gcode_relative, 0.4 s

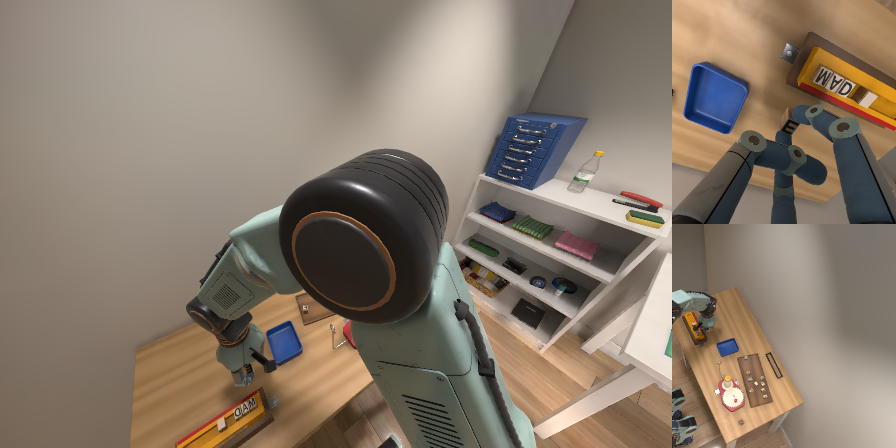R 365 193 118, 1 -1 -100, 9 100 -1, 28, tips 0 29 102, 17 9 149, -16 9 149. Base. Camera 48 161 707, 68 -46 -57, -56 -83 0

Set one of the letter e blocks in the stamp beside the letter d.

G91 G1 X-42.3 Y58.3 Z-8.6 A0.0 B0.1 C3.6 S13.0
